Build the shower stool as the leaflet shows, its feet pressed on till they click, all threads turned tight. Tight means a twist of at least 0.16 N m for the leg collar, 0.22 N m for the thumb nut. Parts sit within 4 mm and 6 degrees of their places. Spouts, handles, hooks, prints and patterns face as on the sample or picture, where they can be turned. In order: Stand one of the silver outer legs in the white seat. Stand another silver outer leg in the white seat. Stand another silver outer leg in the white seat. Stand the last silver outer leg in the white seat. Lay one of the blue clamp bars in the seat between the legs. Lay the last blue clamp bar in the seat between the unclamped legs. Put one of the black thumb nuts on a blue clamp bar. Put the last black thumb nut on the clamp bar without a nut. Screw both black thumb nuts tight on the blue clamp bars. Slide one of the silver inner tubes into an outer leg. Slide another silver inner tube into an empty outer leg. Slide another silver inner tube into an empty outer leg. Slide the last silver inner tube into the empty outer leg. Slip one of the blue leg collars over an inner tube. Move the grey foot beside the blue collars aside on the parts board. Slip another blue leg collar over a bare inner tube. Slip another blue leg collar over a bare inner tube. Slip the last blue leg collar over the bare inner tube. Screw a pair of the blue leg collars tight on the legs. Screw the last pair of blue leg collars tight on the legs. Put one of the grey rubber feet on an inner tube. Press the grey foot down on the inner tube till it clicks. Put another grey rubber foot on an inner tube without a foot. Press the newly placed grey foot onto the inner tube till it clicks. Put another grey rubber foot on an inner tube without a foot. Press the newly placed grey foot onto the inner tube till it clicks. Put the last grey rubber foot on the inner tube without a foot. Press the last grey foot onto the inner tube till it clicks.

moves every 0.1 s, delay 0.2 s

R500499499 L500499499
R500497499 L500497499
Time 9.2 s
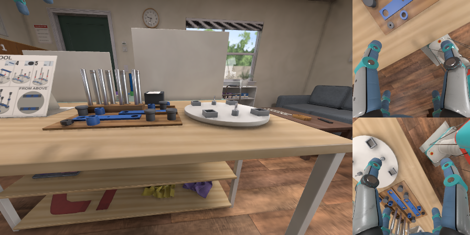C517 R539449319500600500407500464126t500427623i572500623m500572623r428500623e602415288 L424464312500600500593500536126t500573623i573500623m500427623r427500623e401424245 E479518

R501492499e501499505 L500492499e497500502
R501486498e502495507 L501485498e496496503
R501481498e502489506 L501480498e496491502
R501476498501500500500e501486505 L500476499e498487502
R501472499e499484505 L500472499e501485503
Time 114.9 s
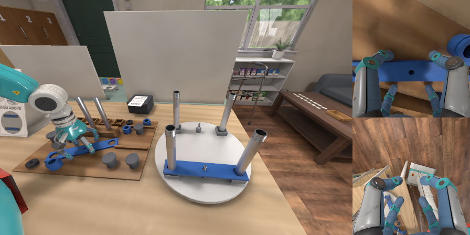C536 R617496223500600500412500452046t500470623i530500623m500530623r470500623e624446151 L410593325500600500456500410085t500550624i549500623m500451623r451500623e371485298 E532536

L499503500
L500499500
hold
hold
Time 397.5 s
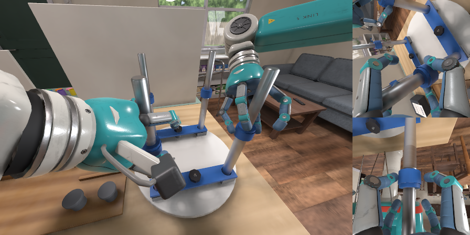C536 R539539295500566424571447454063t500461623i538500623m500538623r462500623e601488299 L491539288538566565537553424062t500538623i538500623m500462623r461500623e410477282 E492536

R500499499500504500500t500512498i488500497m500488497r513500497 L500499499500504500500t500494498i489500497m500511497r513500496
R500499499500512500500t500506500i501500500m500496500r504500500 L501498499500513500500t500490496i483500494m500517494r520500493
R499499499500521500500t500498501r502500502 L501498499501522500500t500489497m500516495e481478493
R499498499500525500500t500503500i495500500m500499501r500500501 L501498498501527500500t500485496i486500495m500515495r523500493
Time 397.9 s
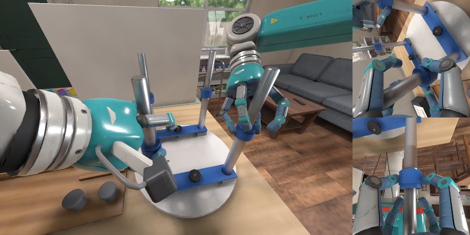C536 R539539294496566425569447450049t500465623i532500622m500528621r472500621e602488299 L491540288542566562533553422047t500532622i528500621m500471621r466500623e408477282 E492536

R500499499500526500500t500509498i484500496m500490497r510500497 L501497498501528501500t500485496i491500498m500509498r523500493
R500499499500526500500t500516495i477500492m500482493r518500492 L501497498501528501500i495500499m500505499
R500498500500526500500i478500492r516500493 L501498498500528500500m500501500r524500492
R500498499500526500500m500491496r509500496 L501498498500528500500
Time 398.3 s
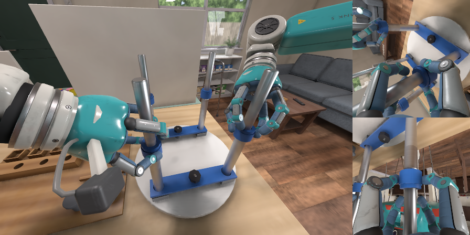C536 R537540295466566433542447427040t500466623i531500623m500520620r480500620e615488292 L492540287564566539496553416029t500531623i512500616m500488616r467500623e398465278 E492536

R499498499500526500500m500498499r502500499 L500498498500528500500
R500498500500526500500r500500501 L500498498500528501500
R500498500500526500500 L500498498501528501500
R500498500500526500500 L500498498501527500500
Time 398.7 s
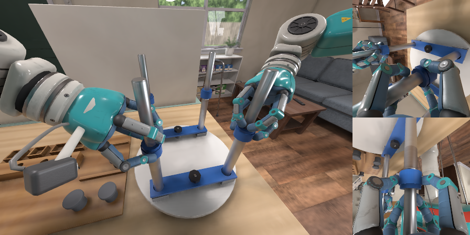C536 R536540295446566447516447417032t500467623i531500622m500512616r488500616e623487286 L492540286574566513467553422029t500531623i512500616m500488616r467500623e396460277 E492536

R500498500500526500500 L499498498500527500500e512496505
R500499500500526500500e517486483 L499498498500528501500
R500499500501526500500 L499498498500528501500
R500499500501526499500 L499498498500527501500
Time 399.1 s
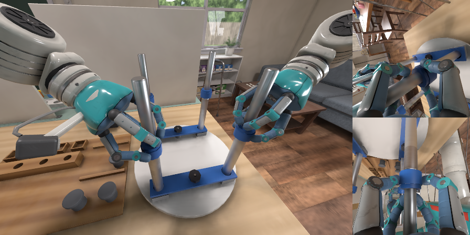C536 R536540296430565472483446417032t500467623i531500622m500512616r488500617e632483277 L492540285574565483439553442029t500531623i512500616m500488616r467500623e401455278 E492536

R501499501500526499500 L498498498500527500500
R501499501500523500500 L498498498500525500500
R501499500500520500500e506497492 L498498498500522500500
R501499500500520500500e507513487 L498498498500521501500
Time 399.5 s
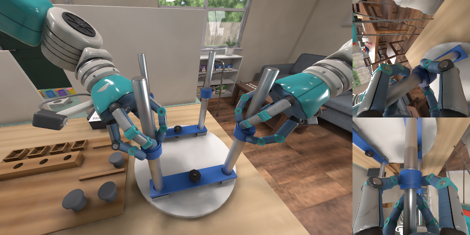C536 R536540297425566500453447429032t500467623i530500622m500512616r488500617e637476272 L492540284561565455421554470029t500530623i512500616m500488616r467500623e410456282 E492536

R500499500499522500500e509531480 L498499498500522501500
R501499500500521500500 L498498498500522501500
R501499500500514500500e503527485 L498498498500514501500
R501499500
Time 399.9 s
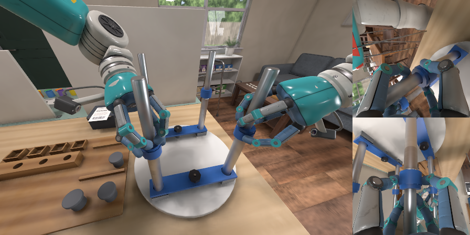C536 R536540298428565522435446446032t500467623i530500622m500512616r488500617e640481267 L491540284543565438416553497029t500530623i512500616m500488616r466500623e419459285 E492536

hold
R501499500500501499500
hold
hold
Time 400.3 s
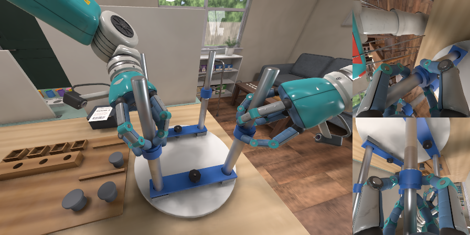C536 R536539298429565528431446451032t500467623i531500622m500512616r488500617e641487263 L491540283538566435416553505029t500530623i512500616m500488616r466500623e423460286 E492536

L500499499500500500500
hold
hold
hold
R501499500500499499500t500511497i484501495 L499498499500499500500t500489496r520500494
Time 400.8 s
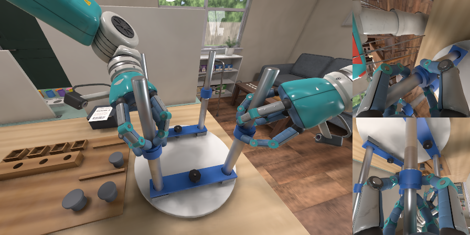C536 R536540298430565528431447452032t500467623i530500622m500512616r488500617e641488263 L491540284538566435416554505029t500530623i512500616m500488616r467500623e423460286 E492536

Rt500504499i494500498e501501499 L499498498500498500500t500496499r508500498
R501499500500498500500t500499500i501500500r499500500 L499498498500498501500t500501500i501500500m500499500r499500500
R501499499500497500500t500498500i502500500m500502500r498500500e500500499 L499499499500496501500t500502500i502500500m500498500r498500500
R501500499500489499500t500497500i503500500m500504501r496500501e499488507 L499499499500488500500t500503500i504500501m500496501r498500500
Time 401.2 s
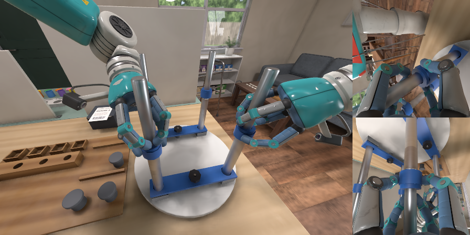C536 R536540298430566527431447451033t500466623i531500623m500512616r488500617e641488263 L491540283539566435416554504029t500531623i512500616m500488616r465500623e423460286 E492536

R500500498500481499500t500496500i503500500m500505501r495500501 L500499499500480500500t500504500i505500501m500495501r497500500
R500498499500477500500t500493500i507500500m500517504r482500504 L500499500499476500500t500508500i518500504m500483504r493500499
R500498499500477500500t500495500m500519505r480500505 L500499500500475500500t500505500i520500505m500481505r493500499
R500498499500477500500t500499500i504500500m500518505r482500504 L501499500500475500500t500502500i518500505m500482505
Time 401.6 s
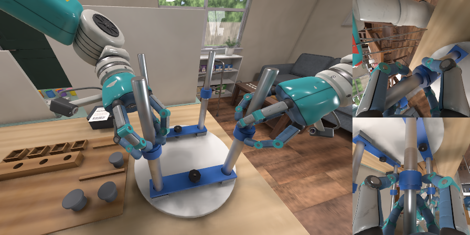C536 R536540298426566513442447438041t500462623i535500623m500516617r484500618e640483266 L491540284551566445417553487038t500535623i516500617m500484617r462500624e418458285 E492536

R499498497500475500500t500503500i501500500m500512503r489500502 L501498500500474500500i512500503m500488503r501500500
R499498497500474501500r494500501 L501498500500473500500r505500500
R499498498500473501500m500504501 L501498500500473500500
R500498498500473500500 L501499500500473499500i502500500m500498500
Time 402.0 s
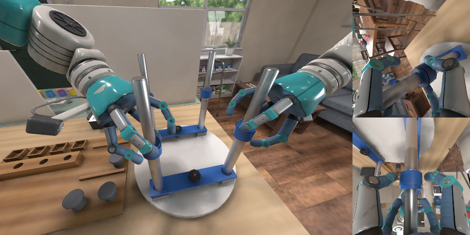C536 R536540297426566487466447422062t500460623i539500623m500536623r464500622e637481271 L492540285568566468428553456061t500539623i536500623m500464623r457500623e407456281 E492536

R501498498500474500500r498500500 L501499500500472499500
R501498498500474500500 L501498501500472500500
R501498498500474500500 L501498501500473500500
R501499499500474500500 L501499501500473500500
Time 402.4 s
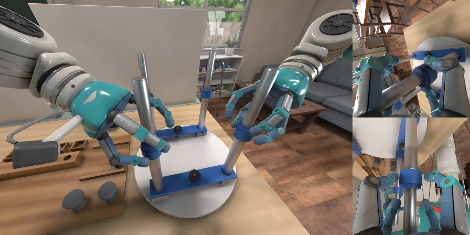C536 R536540296436566460499447415063t500461623i539500623m500538623r462500623e631486278 L492540286575566497451553431063t500539623i538500623m500462623r461500623e400455278 E492536

R500499499500474500500 L500499501501472500500
R500498499500474499500 L500498501501472500500e500520502
R501499498500474499500 L500498501500472499500
R502499499500474500500e473497519 L500499501500472499500e510524506
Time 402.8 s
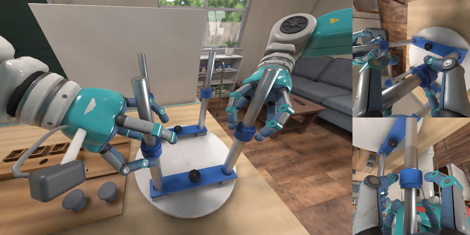C536 R537540295456565438531447422063t500461623i539500623m500538623r461500623e621489287 L492540287570566528483553417063t500538623i538500623m500462623r461500623e396461277 E492536

R502499499500475500500 L499499501500472500500
R501498499501475500500 L500499501500472500500
R501499499501474500500 L500499501500472500500e526528509
R501499499500480500500 L499499500500478500500
